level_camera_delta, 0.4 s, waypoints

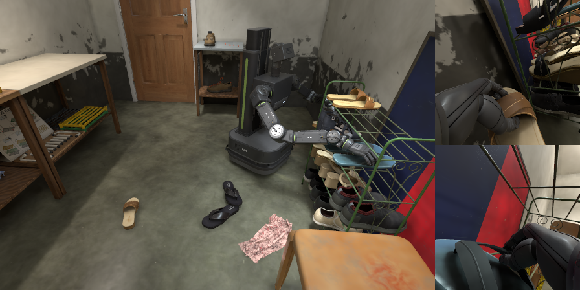R 738 638 890, 64 66 -39, 23 -65 -72, 0, tips 13 33 104, 17 46 105, 3 45 105, -10 40 102, -23 42 91. L 820 764 1467, -22 94 -27, -66 7 75, 30, tips 14 -19 104, 18 -65 105, 3 -58 104, -10 -59 101, -23 -69 91. Base. Camera 1166, 0 53 85, 100 -1 0

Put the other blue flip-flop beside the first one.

R500500500500500500507t500496500i500503500m500504500r500504500l500503500 L500499500500500500485t499493499i500504499m500500500r500503499l500502501 B500500500
